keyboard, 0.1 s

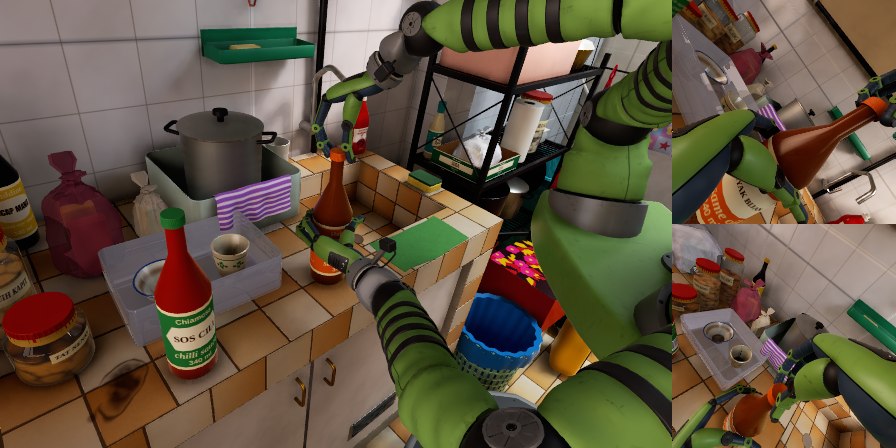R 38 308 717, -1 100 0, -88 -1 47, 25, tips 12 20 147, 24 62 144, 6 60 144. L 46 462 727, 5 0 100, 100 0 -5, 83, tips 15 8 145, 23 -89 144, 6 -89 144. Camera 607, 5 55 84, 100 -9 0

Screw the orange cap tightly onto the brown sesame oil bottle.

R> x15 L> x15
